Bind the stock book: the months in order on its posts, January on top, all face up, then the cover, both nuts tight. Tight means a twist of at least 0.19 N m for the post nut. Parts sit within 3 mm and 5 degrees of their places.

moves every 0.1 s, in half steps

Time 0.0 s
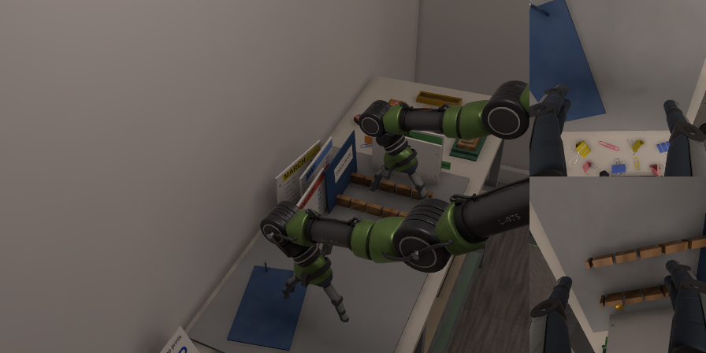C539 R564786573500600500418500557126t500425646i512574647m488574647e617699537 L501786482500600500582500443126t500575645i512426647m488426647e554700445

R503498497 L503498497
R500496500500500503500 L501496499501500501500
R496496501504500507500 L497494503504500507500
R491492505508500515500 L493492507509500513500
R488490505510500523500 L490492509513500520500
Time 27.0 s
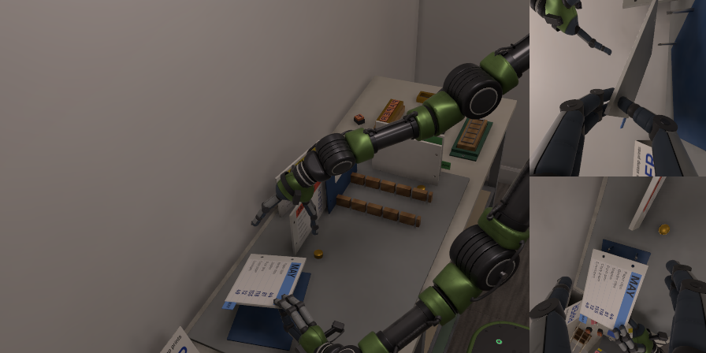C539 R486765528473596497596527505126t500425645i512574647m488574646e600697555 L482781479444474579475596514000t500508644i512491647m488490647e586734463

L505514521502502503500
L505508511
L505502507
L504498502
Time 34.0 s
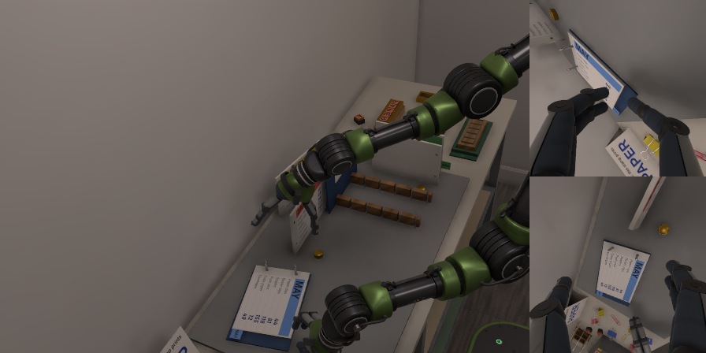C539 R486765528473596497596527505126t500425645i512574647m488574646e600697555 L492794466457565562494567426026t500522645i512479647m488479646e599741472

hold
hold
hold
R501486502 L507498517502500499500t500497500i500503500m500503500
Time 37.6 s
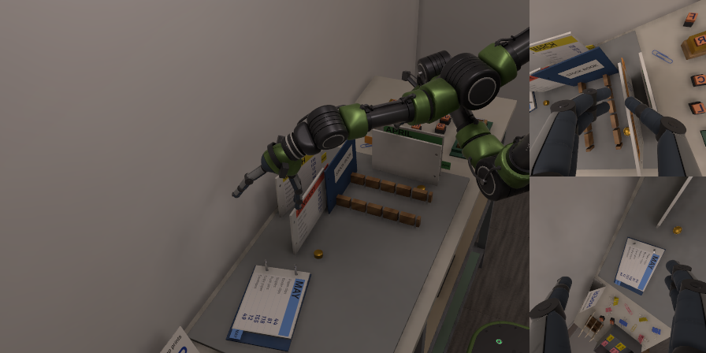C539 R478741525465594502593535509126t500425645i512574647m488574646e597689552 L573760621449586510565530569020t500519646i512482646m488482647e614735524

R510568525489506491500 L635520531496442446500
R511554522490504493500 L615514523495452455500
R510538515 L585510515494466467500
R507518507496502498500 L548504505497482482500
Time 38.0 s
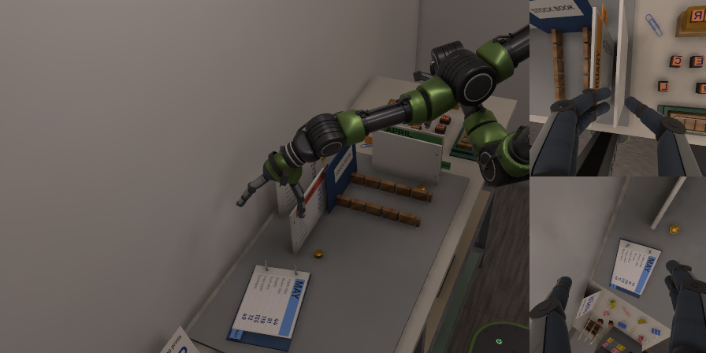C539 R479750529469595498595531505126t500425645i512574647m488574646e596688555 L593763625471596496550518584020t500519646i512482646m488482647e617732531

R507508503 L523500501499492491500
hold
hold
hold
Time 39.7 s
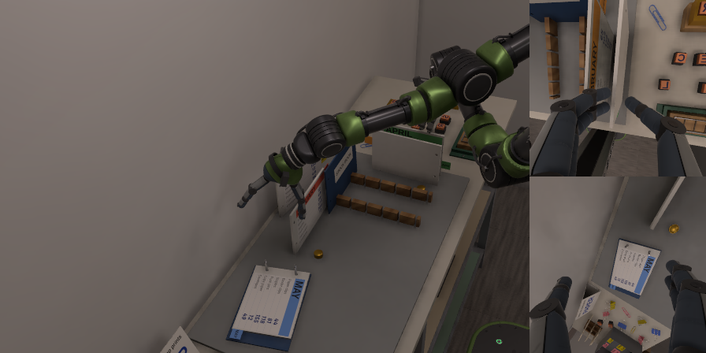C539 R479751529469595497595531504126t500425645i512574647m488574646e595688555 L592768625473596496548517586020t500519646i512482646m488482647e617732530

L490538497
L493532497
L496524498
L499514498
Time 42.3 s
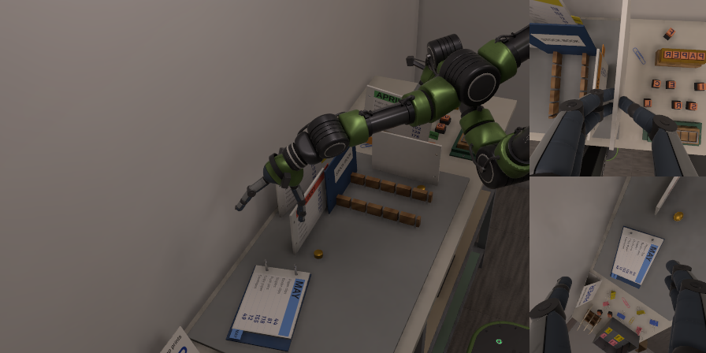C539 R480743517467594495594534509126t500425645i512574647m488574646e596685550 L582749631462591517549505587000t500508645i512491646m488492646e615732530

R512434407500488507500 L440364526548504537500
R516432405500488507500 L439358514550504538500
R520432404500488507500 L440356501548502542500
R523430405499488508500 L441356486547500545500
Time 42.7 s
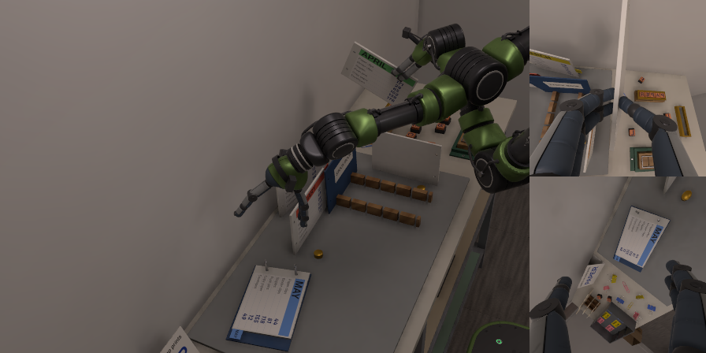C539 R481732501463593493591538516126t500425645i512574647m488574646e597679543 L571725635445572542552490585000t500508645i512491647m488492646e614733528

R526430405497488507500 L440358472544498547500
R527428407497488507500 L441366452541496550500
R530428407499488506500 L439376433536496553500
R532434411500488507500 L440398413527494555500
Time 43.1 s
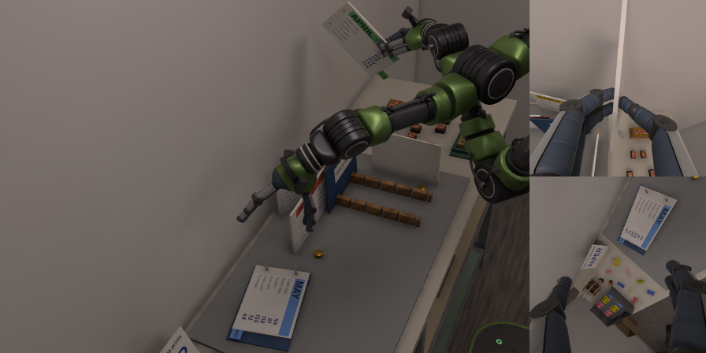C539 R485720484460591489588541522126t500425645i512574647m488574646e599674535 L559700628427540556555485582000t500508645i512491647m488492646e613736522

R533438419500488507500 L442426399518492556500
R531448431499490506500 L446466386507490554500
R529458447501492504500 L447508378494488553500i500518491
R523470464 L455548375483490549500
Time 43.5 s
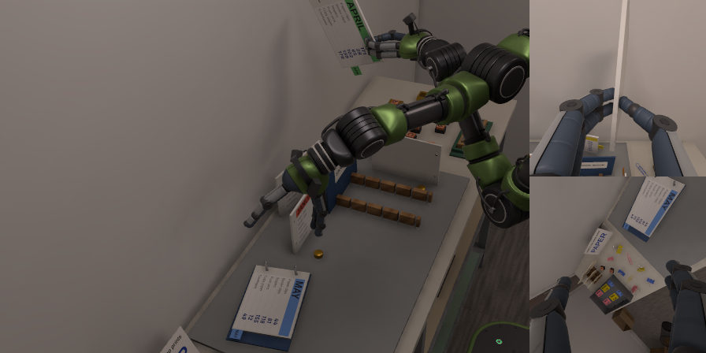C539 R490710470458590487585544528126t500425645i512574647m488574646e602671530 L548691609416511554554498584000t500508645i512491647m488492646e615742507

R517484483 L464582381473492541500
R510498497502500499500 L478608390467496533500
R507510513503500498500 L489622399464500526500
R502518523503502498500 L501630406464504521500
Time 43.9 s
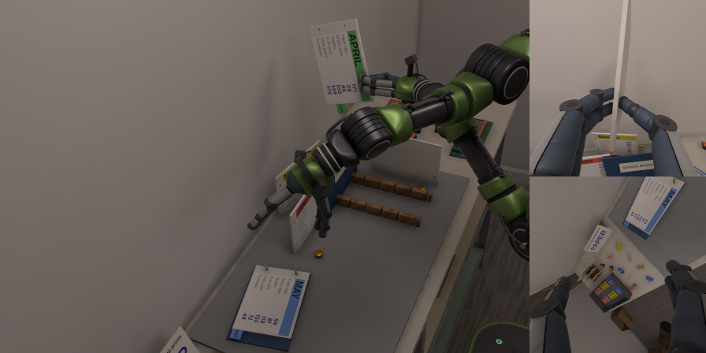C539 R491709468458590488585544529126t500425645i512574647m488574646e602670528 L543708588414502550549524583000t500508645i512491647m488492646e626746485

R497524534503504498500 L510630407464506518500
R493528542503506498500 L512626407467506519500
R489530550503506498500 L510616407470508524500
R484526556503508498500 L491592405475506530500
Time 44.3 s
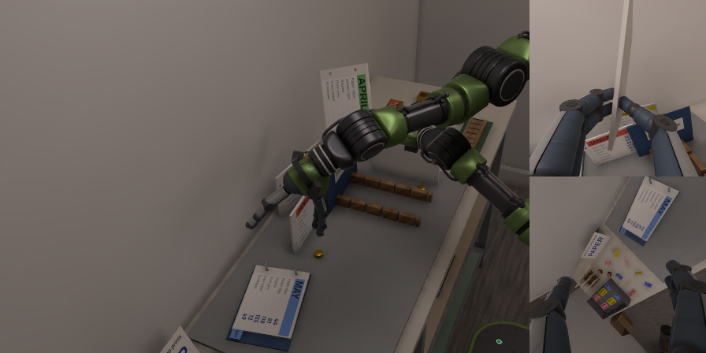C539 R490715475459591491586542528126t500425645i512574647m488574646e601673531 L544730572416502554548547574000t500508645i512491647m488492646e640744469

R477516564500508500500 L465564407482500537500
R472506564498508501500 L436534411487494544500
R469500564497508502500 L411514414491486546500t500481490i500519490
R470494561497508502500 L395506413490482544500
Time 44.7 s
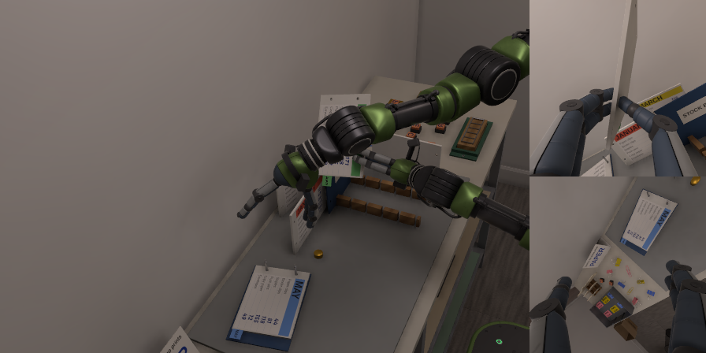C539 R484717485458591492588542523126t500425645i512574647m488574646e599675536 L534739556416487553534563570000t500508644i512491647m488491647e648743469

R472496560497508502500 L385504405487478544500
R476500559497508502500 L385510398483476542500
R479508560497508502500 L386520392479476540500
R483518562498508501500 L392532388474476536500
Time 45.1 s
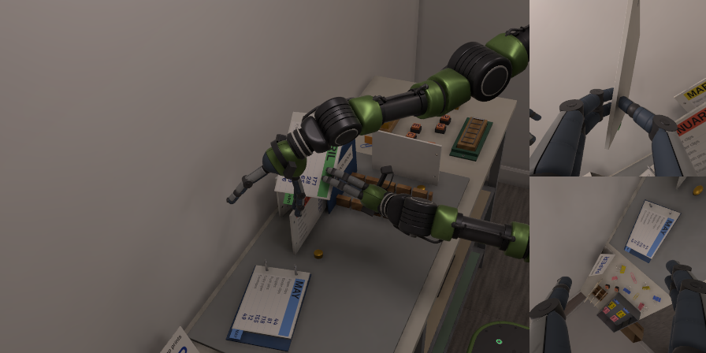C539 R479717496457590493588544518126t500425645i512574647m488574646e597675540 L513741538415470544507575566000t500508644i512491647m488491647e643745478

R485528565499508498500 L400542385469476532500
R488540570499508498500 L411554382463476527500
R494552571499510496500 L421566379459478525500
R501564573500510493500 L433576383455482520500
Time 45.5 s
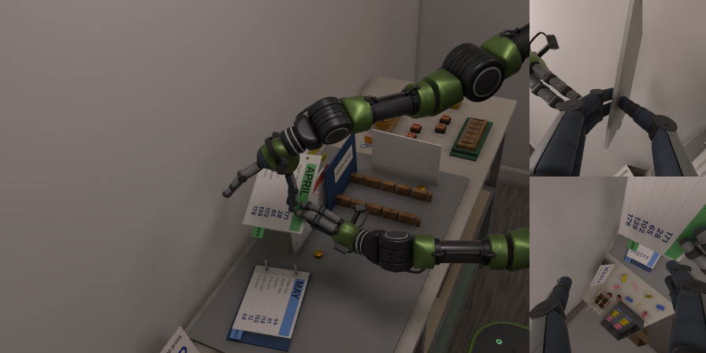C539 R475724507458591494590542513126t500425645i512574647m488574646e595679546 L496750517416463539485586548000t500508644i512491646m488491647e632746482

R506570570499508491500 L444584388454486518500t500482491m500520490
R512580572500508490500 L458592393451488513500
R519590575499508488500 L468600393447490511500
R522590572501510487500 L479604402449494507500
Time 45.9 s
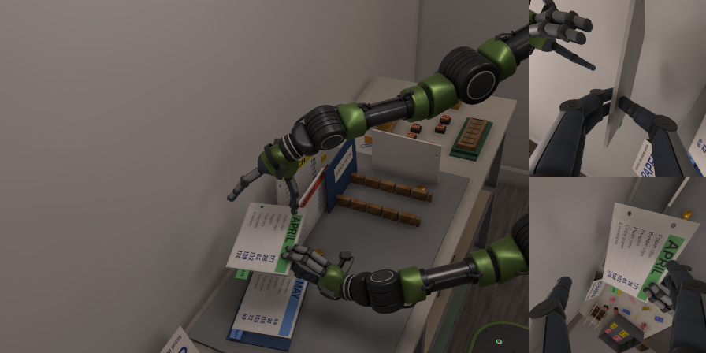C539 R476738520463593496593537508126t500425645i512574647m488574646e595684551 L487766497416467544473594520000t500508644i512491646m488491647e622746481

R523580563499508488500 L488600418456496504500
R520556545500506493500 L495582442468498503500
R516532526 L499556468481498501500
R511510512500502497500 L502530486
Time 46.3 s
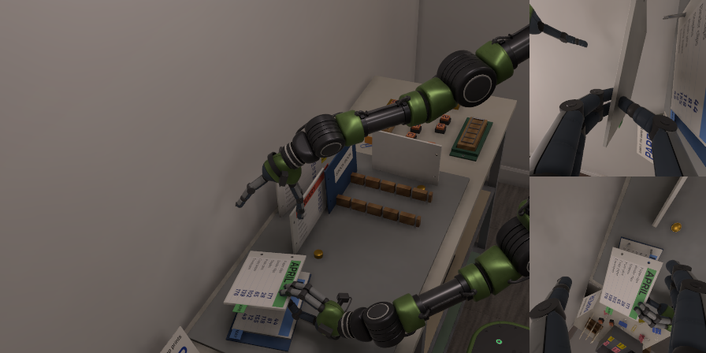C539 R479751528468595497595532504126t500425645i512574647m488574646e596688555 L485782485416475549471596498000t500508644i512491646m488490647e615745479

hold
R507496503
hold
hold
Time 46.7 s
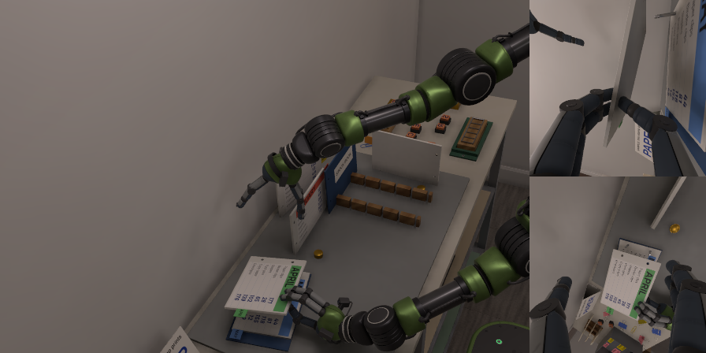C539 R479751529469595497595531504126t500425645i512574647m488574646e595687555 L485784484416476549471596497000t500508644i512491646m488490647e614745478

hold
hold
L504496502t500483492m500521489
R510496503 L502494503
hold
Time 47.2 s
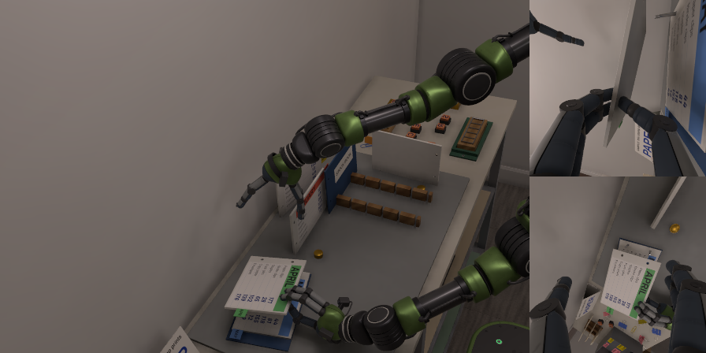C539 R479751529469595497595531504126t500425645i512574647m488574646e595687555 L485784485416476549471596497000t500508644i512491646m488491647e614745478

hold
L504496502
hold
hold
L503502508500502503500
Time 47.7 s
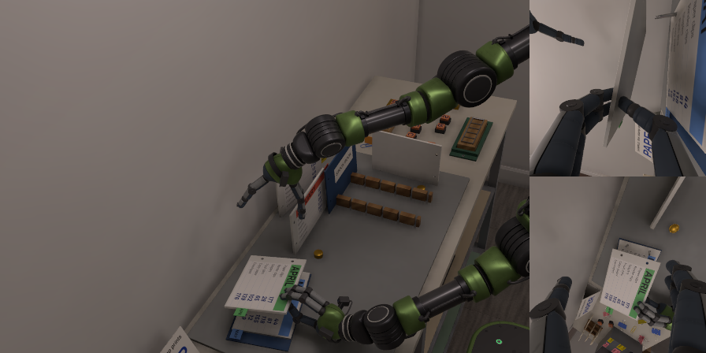C539 R479751529469595497595531504126t500425645i512574647m488574646e596688555 L485784485416476549471596497000t500508644i512491646m488491647e614745479

L505506514
L504514522498504504500
L504516526496504505500
L505518524495504503500
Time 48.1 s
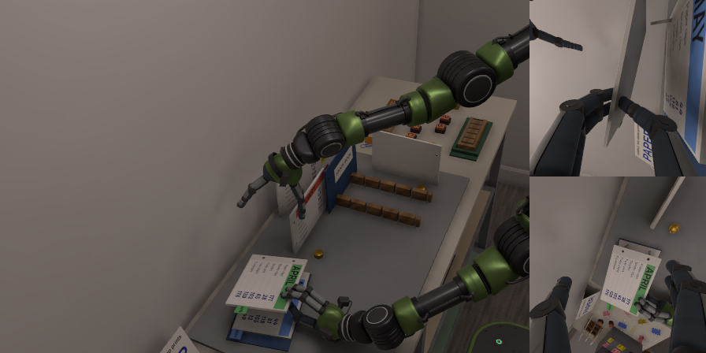C539 R479751529469595497595531504126t500425645i512574647m488574646e596688555 L485786488417475551469595496000t500508644i512491646m488491647e613745479

L506516518495502503500
L504514509495500503500
L505510504495500503500
L504508499494500502500t500484493i500519490m500522488
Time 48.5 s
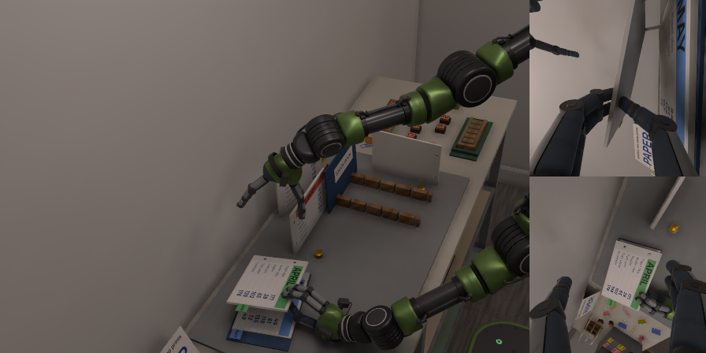C539 R479751529469595497595531504126t500425645i512574647m488574646e596688555 L486789490418475552468594494000t500508644i512491646m488491647e612745479

L503506498
L500502497496500501500
L500500497
L501500494
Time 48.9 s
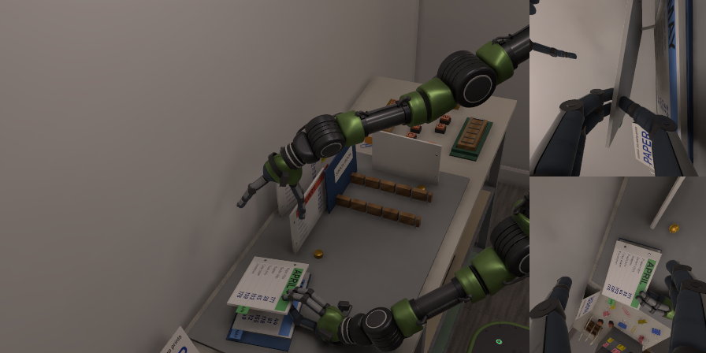C539 R479751529469595497595531504126t500425645i512574647m488574646e596688555 L486791489418477553468594491000t500508645i512491646m488491647e611745478

L501500494499500498500
L502502496499500491500
L500504497500498480500
L500510500502496469500
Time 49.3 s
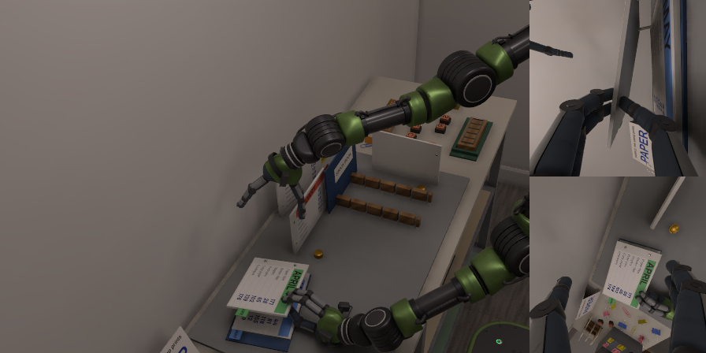C539 R479751529469595497595531504126t500425645i512574647m488574646e596688555 L486792489417481553472596490000t500509645i512491646m488492647e612745478

L500514500502494462500
L500514500500492456500
L502512499502492454500
L503510500502492454500
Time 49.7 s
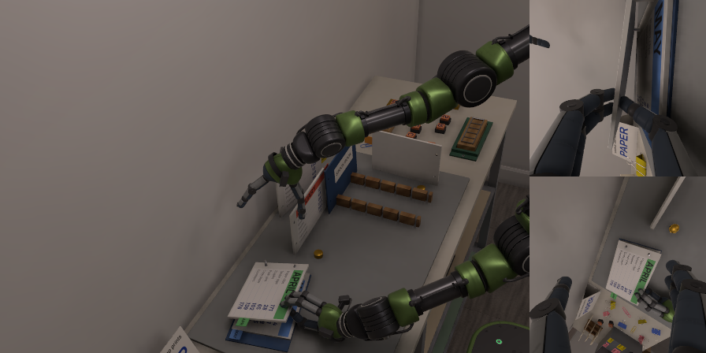C539 R479751529469595497595531504126t500425645i512574647m488574646e596688555 L485795489413503550498600491000t500509645i512492646m488492647e614745479

L503510500501494457500
L503508500500494456500t500482491i500517491m500520489
L501508502500494456500
L501506502502494454500
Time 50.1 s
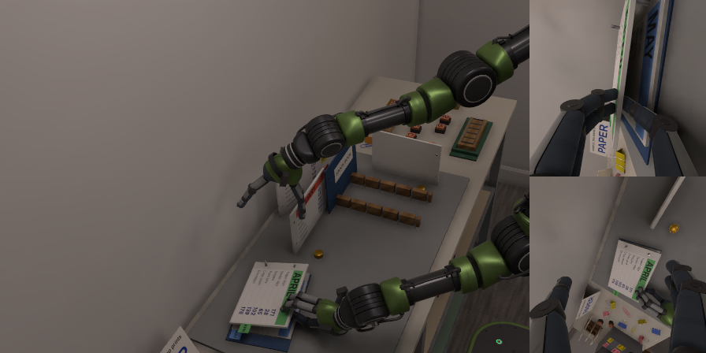C539 R479751529469595497595531504126t500425645i512574647m488574646e596688555 L485798488415526546525597492000t500510646i512493645m488493646e611745479

L500504503501494457500t500480490i500515492m500519490
L500502503500494456500i500514493
L500502503502494454500
L501504502502494454500i500512494m500518491
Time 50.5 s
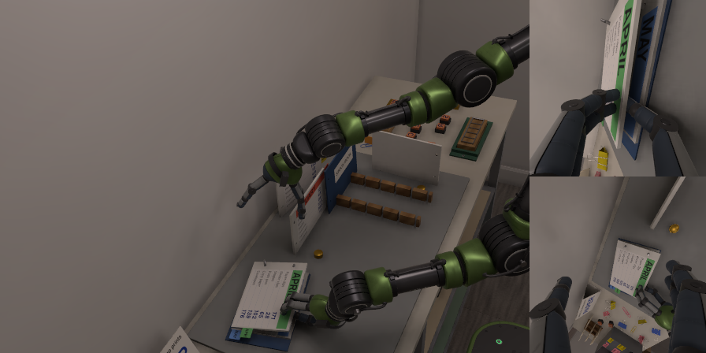C539 R479751529469595497595531504126t500425645i512574647m488574646e596688555 L485799489423547543550586494001t500512647i512495644m488493646e604743478

L501506502501494457500
L501508502500496463500i500510496
L502508503502496469500t500476488i500509496
L504508502
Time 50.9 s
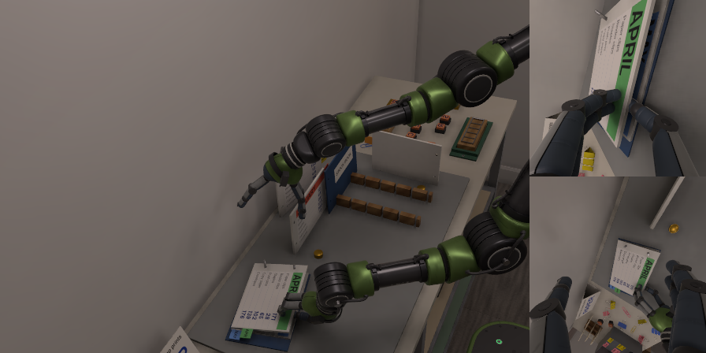C539 R480751529469595497595531504126t500425645i512574647m488574646e596688555 L485800489433562541567574496004t500514648i512496644m488489646e596740478

hold
Lt500473485i500511495m500521492
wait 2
Lt500476487i500509496m500519493
L504506502t500487493i500500499m500509497
L504504502t500501497i500489502m500497499
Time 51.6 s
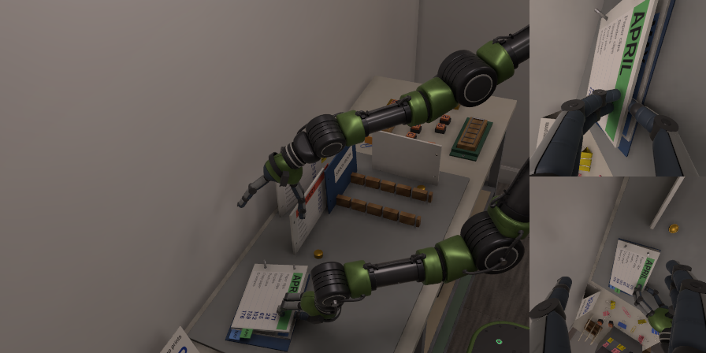C539 R480751529469595497595531504126t500425645i512574647m488574646e596688555 L485800489434563541568573497005t500514647i512495644m488488647e595740478

L504502502t500506498i500486503m500494500
L504498502t500507499i500486503m500494500
L509492499t500507499i500492501
L536494482t500506500i500497500m500498500
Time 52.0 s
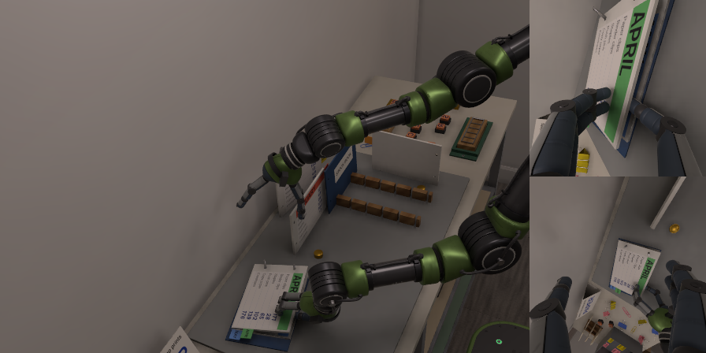C539 R479751529469595497595531504126t500425645i512574647m488574646e596688555 L485800489436565541570571497021t500519645i512481647m488481647e594740478

L560496464t500505500
L560492464m500501500
L540482476500500500500t500500501
L519466489t500498500
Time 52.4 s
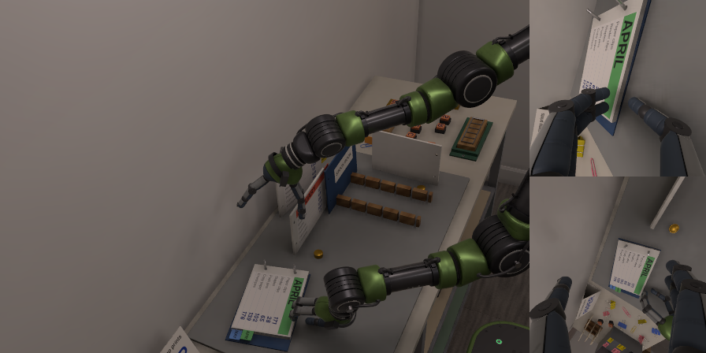C539 R479751529469595497595531504126t500425645i512574647m488574646e596688555 L494799483436565541571571497025t500523645i512481646m488481647e602742477

L509458496t500497500
L504464499t500498500
hold
L504492499
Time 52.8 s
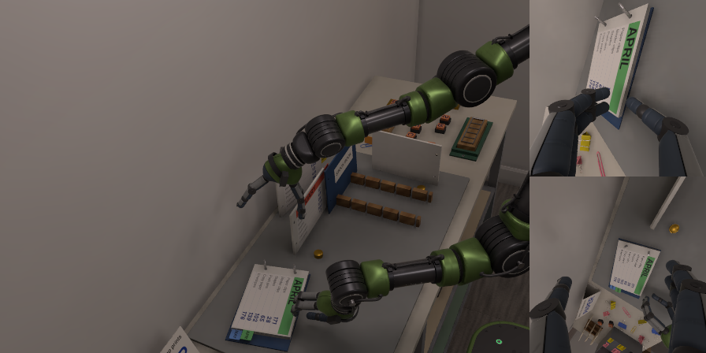C539 R479751529469595497595531504126t500425645i512574647m488574646e596688555 L495794483437566541571570497023t500520645i512481646m488481647e603743477

hold
hold
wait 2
L501498502
L501500502
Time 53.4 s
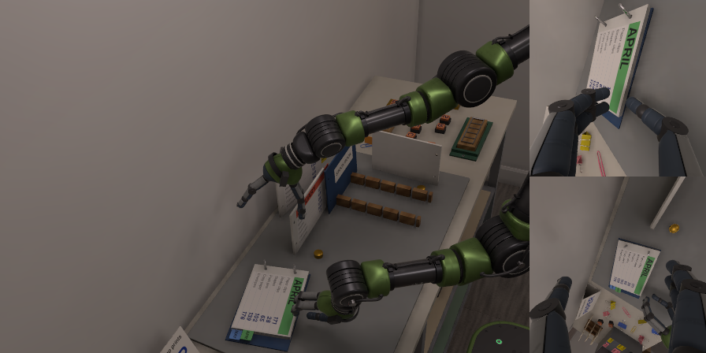C539 R479751529469595497595531504126t500425645i512574647m488574646e596688555 L495794482437566541571570497022t500520645i512481646m488481647e603743477

hold
hold
hold
R503484493501498504500 L499492508496508505500t500502500i500498500m500498500
